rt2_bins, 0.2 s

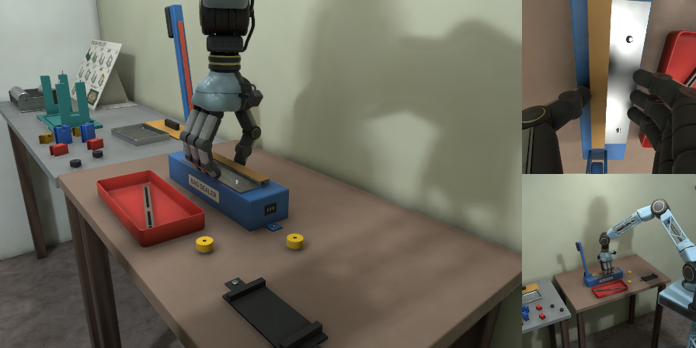R 756 119 87, -3 0 -100, -96 29 3, 54, tips 0 -37 175, 30 40 178, 0 40 178, -30 40 178. Camera 171 -388 355, 76 54 -36, 58 -81 1

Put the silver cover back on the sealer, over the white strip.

0 128 128 128 128 128 128 164 128 123 129 128 131 129 128 131 129 128 131 129
